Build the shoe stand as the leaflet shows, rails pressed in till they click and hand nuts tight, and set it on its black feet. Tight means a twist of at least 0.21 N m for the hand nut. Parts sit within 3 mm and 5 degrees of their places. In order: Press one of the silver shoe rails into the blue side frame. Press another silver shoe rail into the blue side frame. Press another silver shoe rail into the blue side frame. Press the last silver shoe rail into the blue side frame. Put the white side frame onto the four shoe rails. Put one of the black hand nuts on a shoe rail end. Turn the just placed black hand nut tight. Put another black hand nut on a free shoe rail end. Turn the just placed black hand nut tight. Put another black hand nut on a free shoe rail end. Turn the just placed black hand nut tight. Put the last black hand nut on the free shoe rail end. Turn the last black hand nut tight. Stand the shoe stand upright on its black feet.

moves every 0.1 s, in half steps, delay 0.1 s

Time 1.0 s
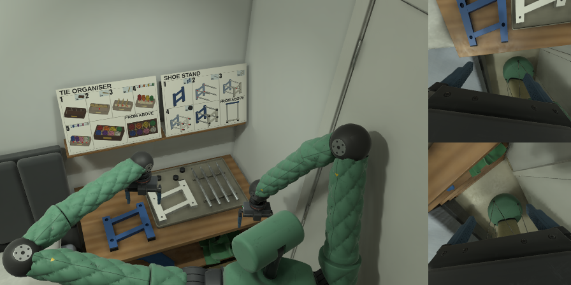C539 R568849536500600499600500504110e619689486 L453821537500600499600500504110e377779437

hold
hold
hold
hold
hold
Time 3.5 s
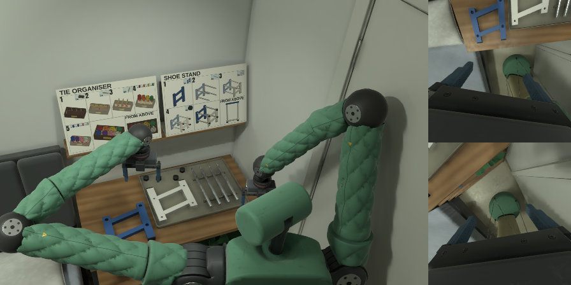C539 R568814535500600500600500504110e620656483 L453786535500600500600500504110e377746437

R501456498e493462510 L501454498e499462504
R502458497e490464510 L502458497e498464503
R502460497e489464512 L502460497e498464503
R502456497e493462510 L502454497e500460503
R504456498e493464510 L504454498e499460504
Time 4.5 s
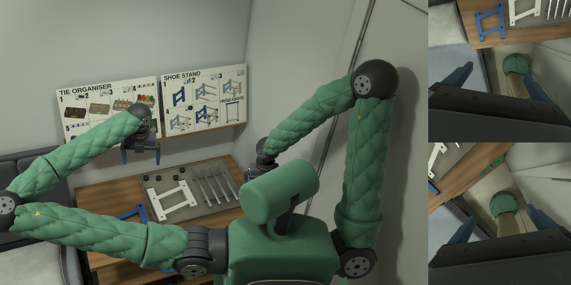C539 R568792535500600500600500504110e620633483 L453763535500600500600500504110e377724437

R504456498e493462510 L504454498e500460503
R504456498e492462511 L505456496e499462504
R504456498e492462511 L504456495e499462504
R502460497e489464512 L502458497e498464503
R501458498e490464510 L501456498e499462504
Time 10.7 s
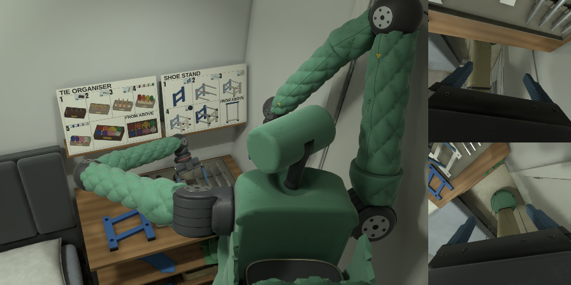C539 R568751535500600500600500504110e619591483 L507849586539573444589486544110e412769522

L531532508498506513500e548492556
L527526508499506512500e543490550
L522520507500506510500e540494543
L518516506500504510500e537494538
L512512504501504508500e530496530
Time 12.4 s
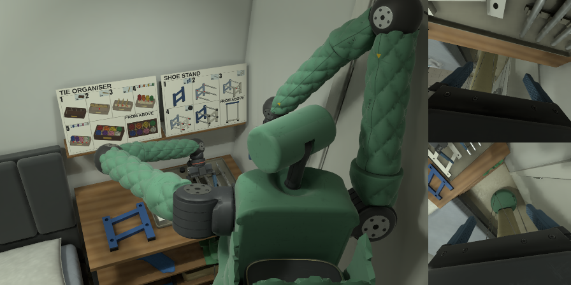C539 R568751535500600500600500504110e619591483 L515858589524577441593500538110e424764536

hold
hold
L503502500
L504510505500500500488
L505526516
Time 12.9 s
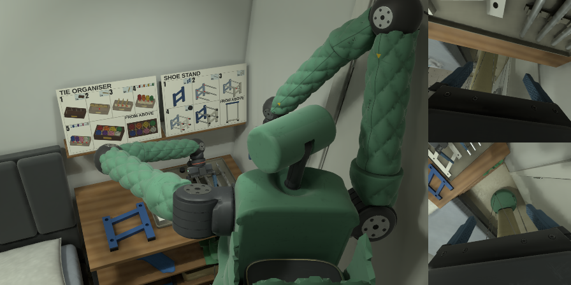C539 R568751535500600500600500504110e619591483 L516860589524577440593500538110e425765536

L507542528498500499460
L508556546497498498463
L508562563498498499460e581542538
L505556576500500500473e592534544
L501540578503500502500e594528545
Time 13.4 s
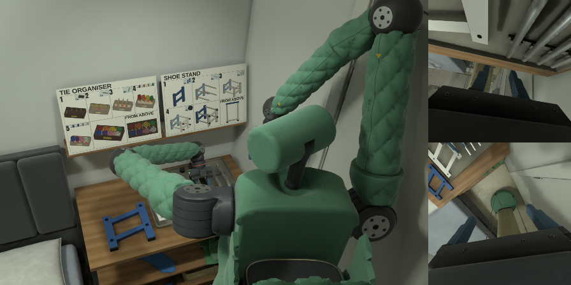C539 R568751535500600500600500504110e619591483 L517875604526575439592499538038e441774544

L499528562505500504500e579522534
L497522540505502504500
L497516518
L499510504
hold
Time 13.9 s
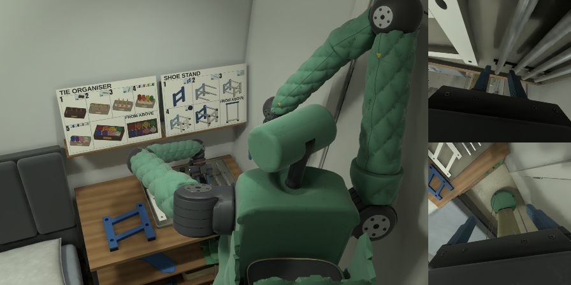C539 R568751535500600500600500504110e618591483 L516881614524576440593500538038e452777548

hold
hold
hold
hold
hold
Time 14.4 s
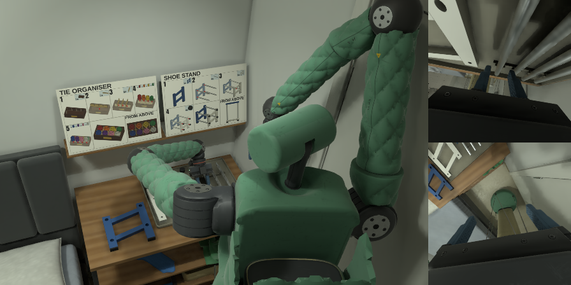C539 R568751535500600500600500504110e618591483 L517881614524577440593500538038e452777548

hold
hold
L505512496
L508528493
L508536493
L505530496
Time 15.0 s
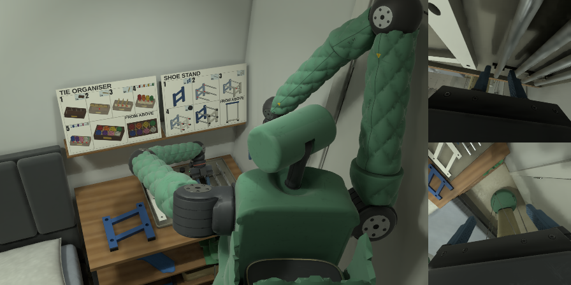C539 R568751535500600500600500504110e618591483 L517886614524576440593500538038e455780548

L502518497
hold
hold
L502496497500500500462
hold
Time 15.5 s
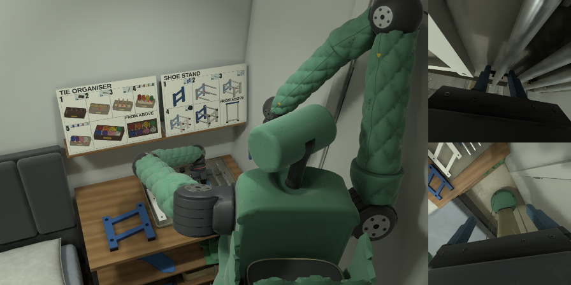C539 R568751535500600500600500504110e618591483 L517890614524576440593500538038e456782548

hold
hold
hold
hold
hold
hold
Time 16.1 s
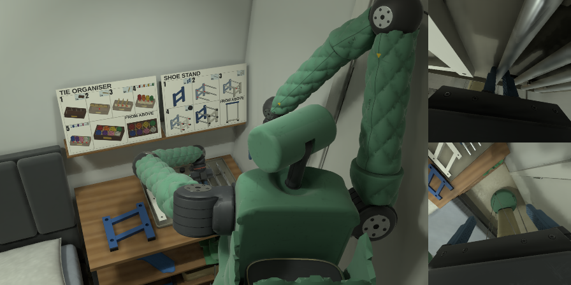C539 R568751535500600500600500504110e618591483 L517890614524576440593500538015e457782548

L501490498
L501484498
L501472498500500503500e507488510
L496460495501498506500e493478510
L481458486502492521500
L462464474503486540500
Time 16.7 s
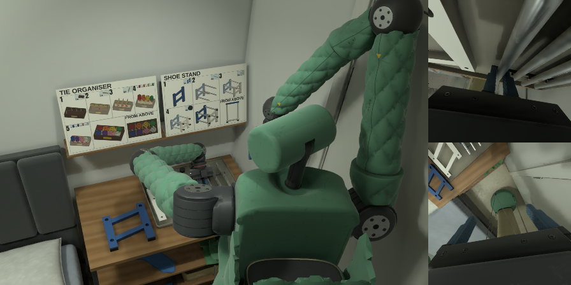C539 R568751535500600500600500504110e618591483 L516884613522578441592504539015e450776548

L444466465507480550500
L427462461510476557500
L414458458513474560500e448436493
L408458459517474558500e450436493
L405456464520472557500e454442488
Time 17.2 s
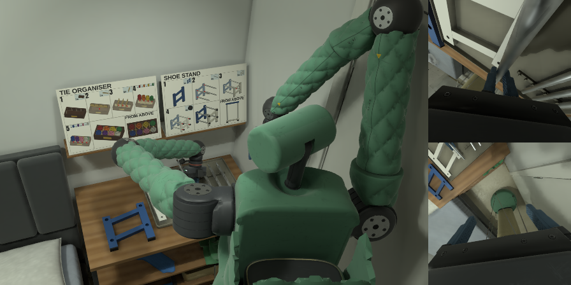C539 R568751535500600500600500504110e618591483 L497874603492587451570540559015e432758545

L404458465523472557500e460448487
L398456469528472556500
L394458471531472556500
L392460474535472554500e462464477
L392464477536474552500e468468479
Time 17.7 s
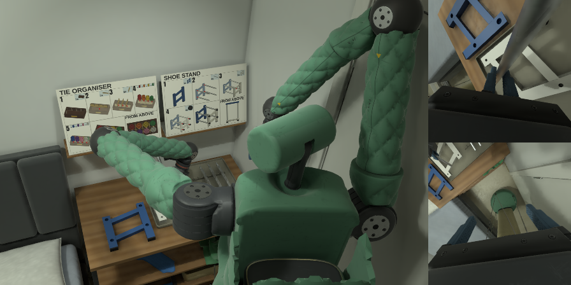C539 R568751535500600500600500504110e619591483 L469864595458585467525546585015e418744537

L394470481538476549500e473478480
L398478483542478547500e476488479
L408490486544480545500e482500481
L427504491540484537500e494514491
L456518495528490526500e504536495
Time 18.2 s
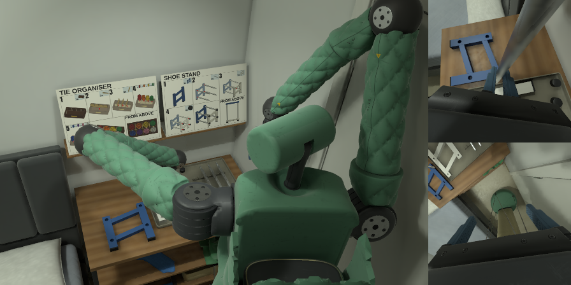C539 R568751535500600500600500504110e619591483 L442859591430570485492513599015e410740531

L481526498516494515500e506548495
L494522498510498507500e508538499
L501512498e507524500
L504502498e508516503
Le508508506
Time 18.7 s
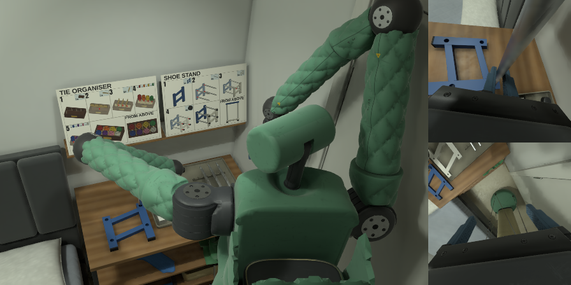C539 R568751535500600500600500504110e619591483 L437865591424564490487500599015e410747529

hold
hold
hold
L502500497
L502502497498500499500
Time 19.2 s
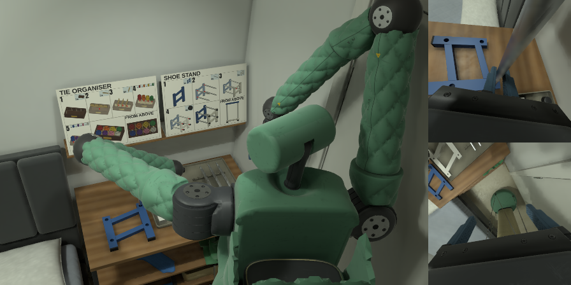C539 R568751535500600500600500504110e619591483 L437865591424564490487500599015e410747529

L502504497
L502504497
L502506497
L501506498
L501506498
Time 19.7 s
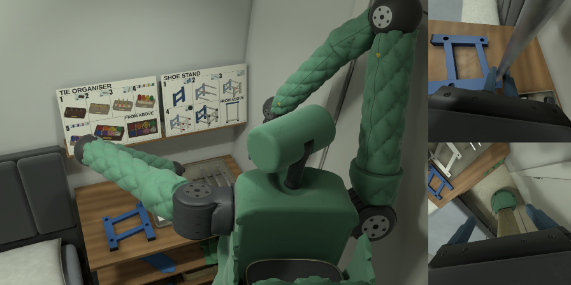C539 R568751535500600500600500504110e619591483 L437868591424565490487500599015e411749529

L502506497
L502506497
L501506498
L501506498
L502506497
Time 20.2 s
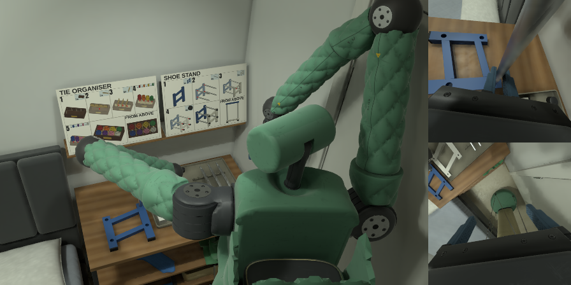C539 R568751535500600500600500504110e619591483 L437870591424564490487501599015e412750529

L502510497
L501512498
L500512497
L500498497
hold
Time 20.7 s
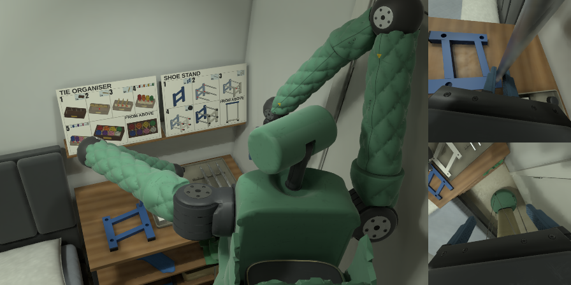C539 R568751534500600500600500504110e618591484 L437870591424564490487500599015e412751530

hold
hold
hold
hold
L502494497500500500500
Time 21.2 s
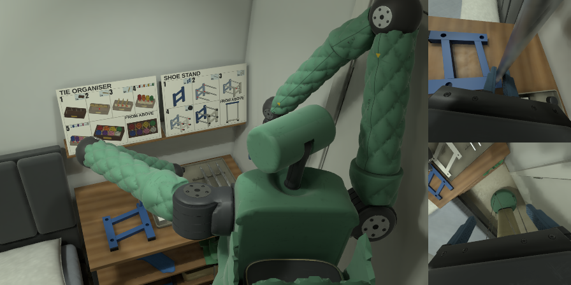C539 R568751535500600500600500504110e619591483 L437870591424564490487500599015e411751529

hold
hold
hold
L504494498500500500523
hold
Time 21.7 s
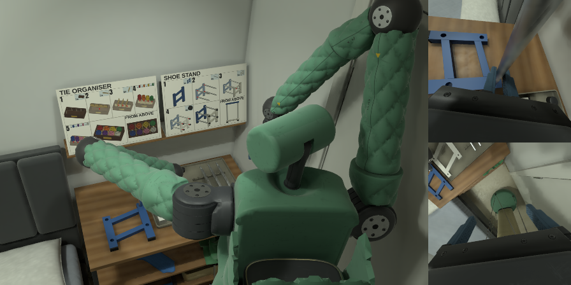C539 R568751535500600500600500504110e619591483 L437870591424565490487500599016e411751529

hold
L501498498
L501498498
L505496496
L514492498
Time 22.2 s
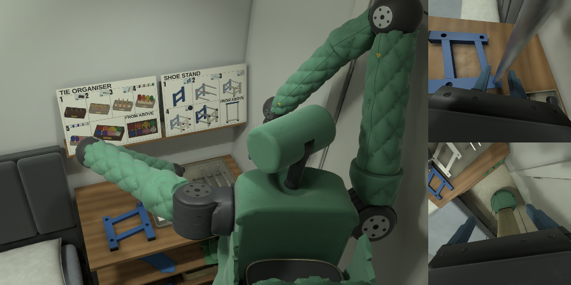C539 R568751535500600500600500504110e619591483 L438870591424565490487500599038e411751529

L527484500
L545480504495502496500
L565482506484504488500e528502529
L581490508470508477500e538504536
L595502513460512467500e546514539
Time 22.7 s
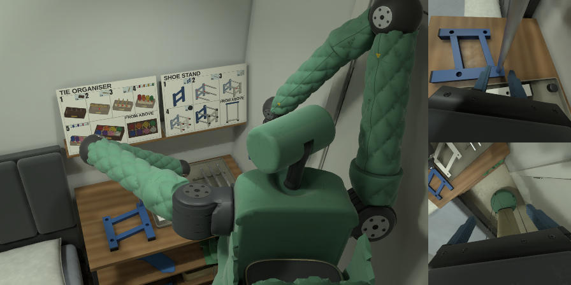C539 R568751535500600500600500504110e619591483 L451867592430570484491514599038e416751534

L602514517457514460500e551526538
L610522520456516455500e557534538
L610522523459518452500e561536538
L610520527461522448500
L610516530465524446500
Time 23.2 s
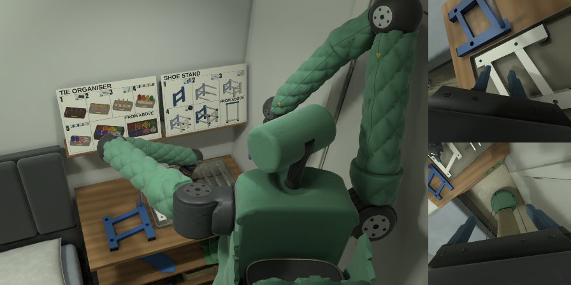C539 R568751535500600500600500504110e618591483 L481873599458583462522549584038e430758543

L607516530470524443500
L606514535474526441500e566548525
L605512536480530440500e572548527
L604510541483530440500e578552523
L598508539485530439500e578556516
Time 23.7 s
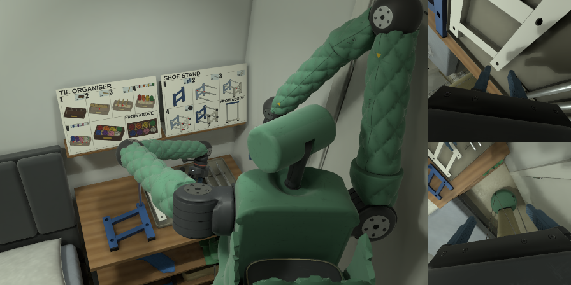C539 R568751535500600500600500504110e618591483 L510878609494585448568542560038e446770549

L587506537490530440500e579554514
L576504535494528441500e579548514
L560506527497524448500e572542511
L537508518499516462500
L521512506501510476500
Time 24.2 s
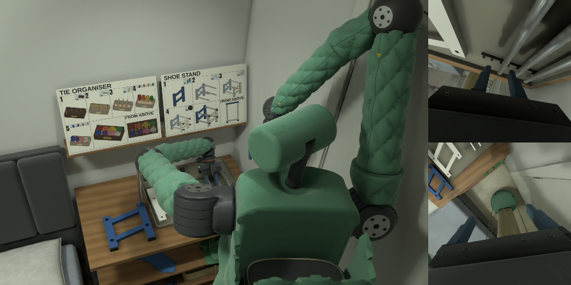C539 R568751535500600500600500504110e618591483 L528880618521577440592505539038e461780551

L507508500501504488500
L504508498
hold
hold
hold
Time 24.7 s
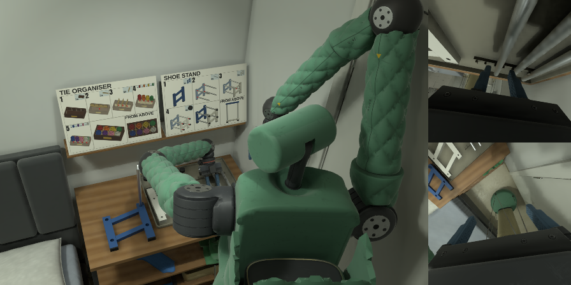C539 R568751535500600500600500504110e618591483 L529882618524576440593500537038e462782550

L501512498502500501500
L501530498
L501534496
L500526497
L501514498
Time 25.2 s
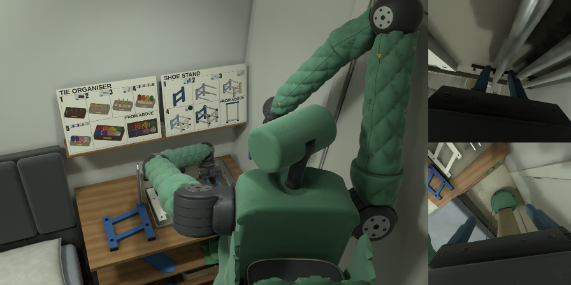C539 R568751535500600500600500504110e618591483 L528889618524577440593500538038e467786550

L502504497
hold
L501496496502500501462
hold
L501496498
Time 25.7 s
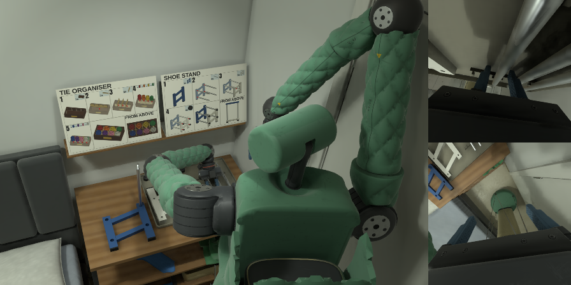C539 R568751535500600500600500504110e618591483 L528890618524577441593500537037e467786550

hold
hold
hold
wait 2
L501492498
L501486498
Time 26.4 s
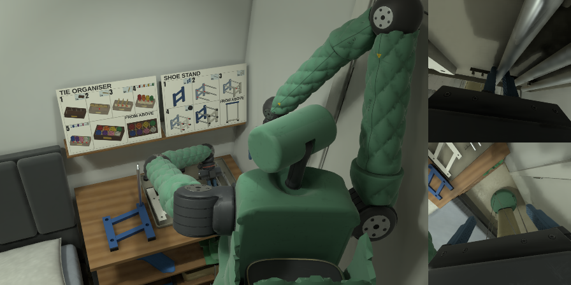C539 R568751535500600500600500504110e618591483 L528890618524577441593500537015e467786550

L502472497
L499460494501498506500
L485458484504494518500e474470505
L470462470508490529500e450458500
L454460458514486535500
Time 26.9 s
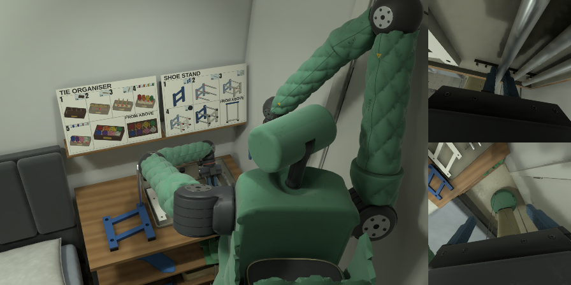C539 R568751535500600500600500504110e618590483 L526882616518581444591508540018e455778549

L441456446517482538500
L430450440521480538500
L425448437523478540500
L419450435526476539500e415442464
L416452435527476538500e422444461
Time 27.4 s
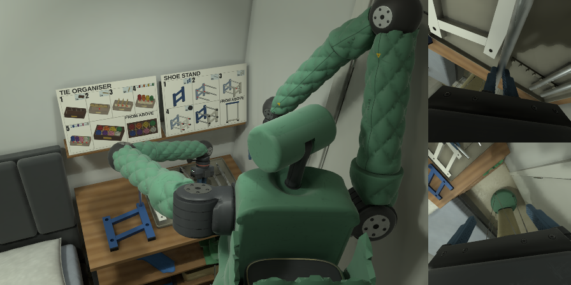C539 R568751535500600500600500504110e618591483 L507871601495592462575528560015e427762539

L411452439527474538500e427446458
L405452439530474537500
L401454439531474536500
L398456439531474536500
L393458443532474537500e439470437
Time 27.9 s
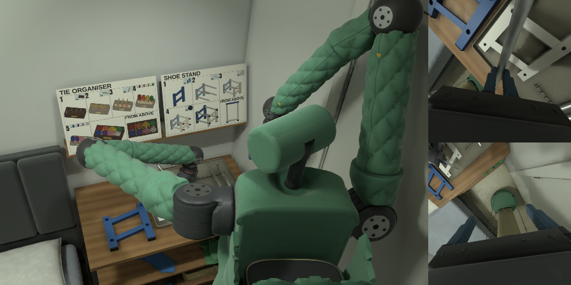C539 R568751535500600500600500504110e619591483 L482859584470594485547528583015e406749523

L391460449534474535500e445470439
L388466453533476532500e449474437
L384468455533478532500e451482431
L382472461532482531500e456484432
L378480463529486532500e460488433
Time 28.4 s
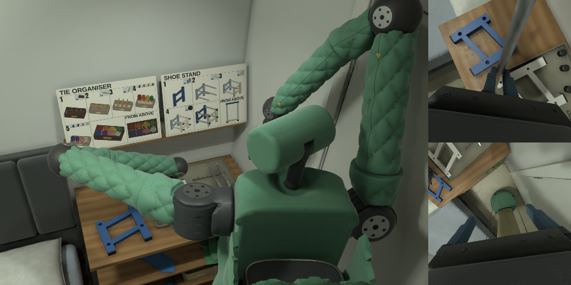C539 R568751535500600500600500504110e619591483 L450850571444583504520509597015e390742503

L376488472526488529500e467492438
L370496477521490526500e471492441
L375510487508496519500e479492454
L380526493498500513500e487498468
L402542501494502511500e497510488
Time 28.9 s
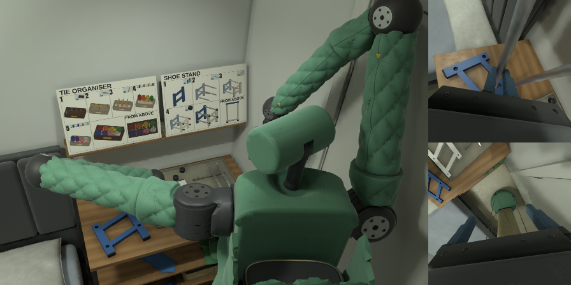C539 R568751534500600500600500504110e619591484 L415851566427567512512496599015e382739488

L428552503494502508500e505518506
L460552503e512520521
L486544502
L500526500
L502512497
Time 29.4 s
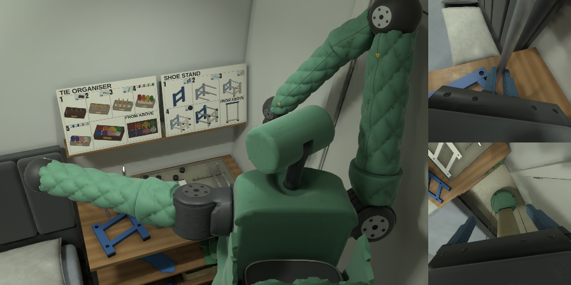C539 R568751535500600500600500504110e619591484 L401864567424564510513500599015e384743490

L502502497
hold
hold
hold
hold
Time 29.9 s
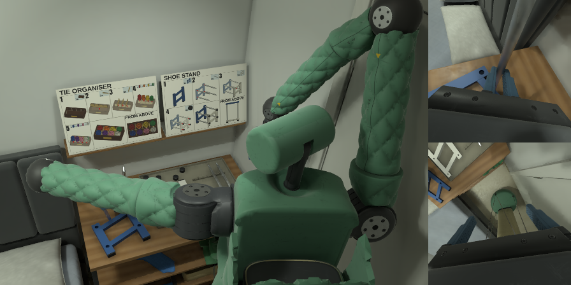C539 R568751534500600500600500504110e619591484 L401865567424564510513500599015e384744490

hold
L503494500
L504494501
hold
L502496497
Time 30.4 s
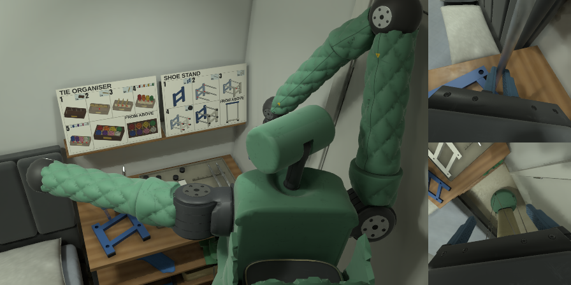C539 R568751535500600500600500504110e619591484 L401865567424564510513500599015e384744490

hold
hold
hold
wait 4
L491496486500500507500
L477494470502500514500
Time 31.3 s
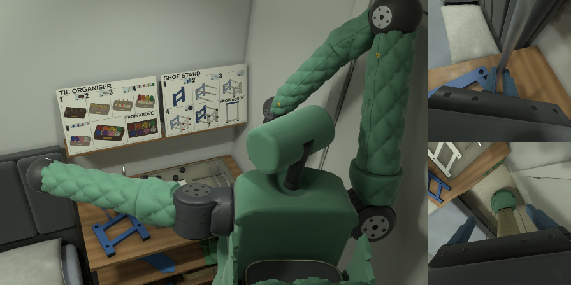C539 R568751535500600500600500504110e619591484 L401865567424564510513500599015e384744490

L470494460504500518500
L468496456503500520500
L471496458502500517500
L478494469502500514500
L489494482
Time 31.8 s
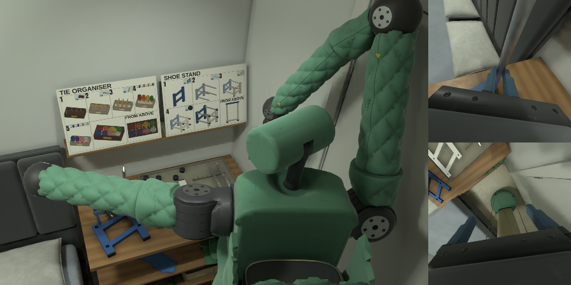C539 R568751535500600500600500504110e619591484 L392865557415551511513500599015e382745485

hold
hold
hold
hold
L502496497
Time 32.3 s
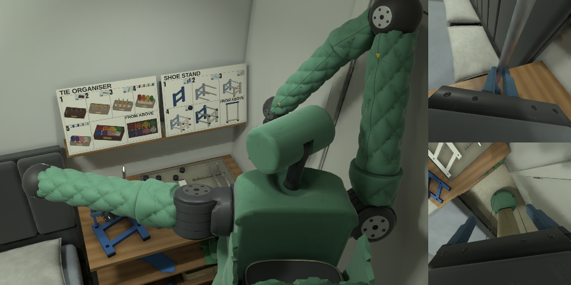C539 R568751535500600500600500504110e619591484 L391865556414549511513500599015e382745485

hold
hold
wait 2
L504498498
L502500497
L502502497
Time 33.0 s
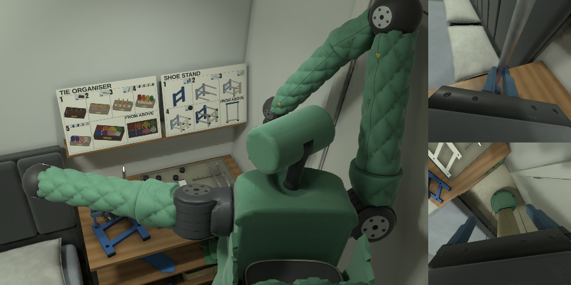C539 R568751535500600500600500504110e619591484 L391865556414549511513500599015e383745485

L502504497
L501506498
L501506498
L501506498
L502506497
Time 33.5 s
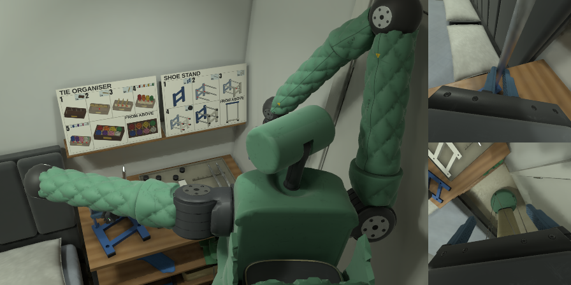C539 R568751535500600500600500504110e619591484 L391868556414549511513500599015e383747486

L502506497
L502506497
L502506497
L501506498
L501508498
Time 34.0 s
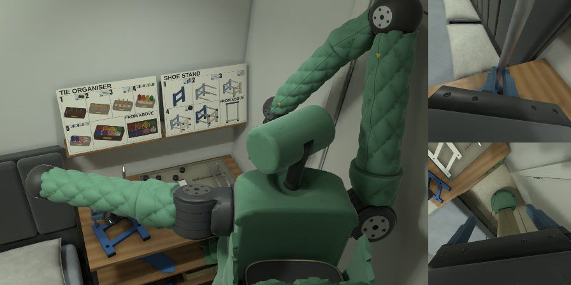C539 R568751534500600500600500504110e619591484 L392870556413549511513500599015e384748487

L501512498
hold
L501498498500500497500
hold
hold
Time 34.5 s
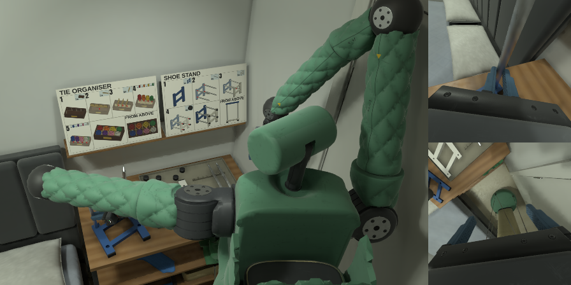C539 R568751535500600500600500504110e618591484 L391870556413548511513500599015e384749487

hold
hold
hold
hold
L501506498
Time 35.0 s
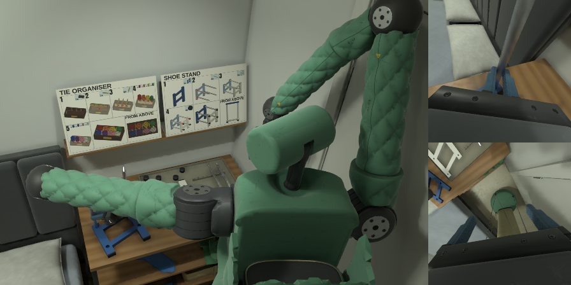C539 R568751535500600500600500504110e619591484 L391870556413548511513500599015e384748487

L501510498500500497500
L503514500
L501518498
L501496498500500497500
hold
